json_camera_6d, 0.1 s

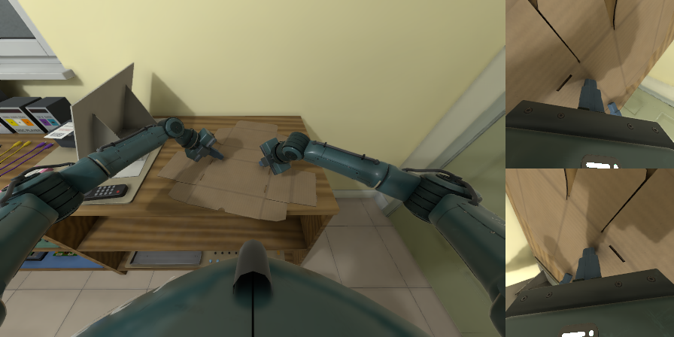R 38 -22 643, -38 18 91, 46 89 2, 0. L -130 -49 668, 57 35 74, 69 -70 -20, 0. Base. Head 0 45. Camera 1261, 0 -71 -71
{"right": {"position": [0.038, -0.022, 0.643], "rotation": [0.803, -0.425, 0.417, 0.460, 0.888, 0.018], "gripper": 0.000}, "left": {"position": [-0.130, -0.049, 0.668], "rotation": [-0.448, -0.628, 0.636, 0.688, -0.697, -0.203], "gripper": 0.000}, "base": [0.000, 0.000, 0.000], "head": [0.001, 0.786]}

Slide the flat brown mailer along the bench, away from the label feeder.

{"right": {"position": [0.038, -0.015, 0.650], "rotation": [0.803, -0.426, 0.416, 0.461, 0.887, 0.019], "gripper": 0.000}, "left": {"position": [-0.130, -0.042, 0.675], "rotation": [-0.449, -0.630, 0.634, 0.688, -0.696, -0.204], "gripper": 0.000}, "base": [0.000, 0.000, 0.000], "head": [0.000, 0.786]}
